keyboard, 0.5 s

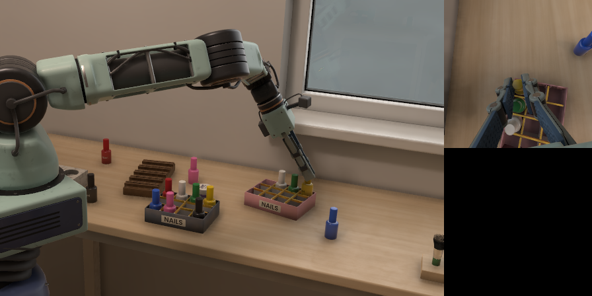R 237 540 1351, 52 85 -8, -14 -1 -99, 16. Camera 637, 2 34 94, 100 -4 0

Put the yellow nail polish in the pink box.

> a1 f16 x16
